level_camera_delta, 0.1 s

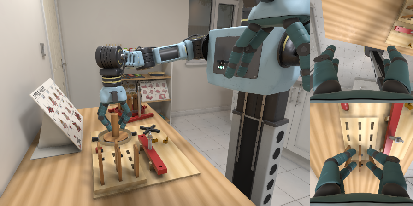R -133 249 593, 1 100 1, 94 -2 33, 24, tips 19 -20 131, 19 20 131, -19 20 131, -19 -20 131. L 195 45 324, 0 100 0, -51 0 86, 112, tips 19 66 131, 19 -66 131, -19 -66 131, -19 66 131. Base. Camera 1212, 0 28 96, 100 0 0

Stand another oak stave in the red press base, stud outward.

R499514489499500501500i500500500m500500500r500500500 L500500500 B500500500
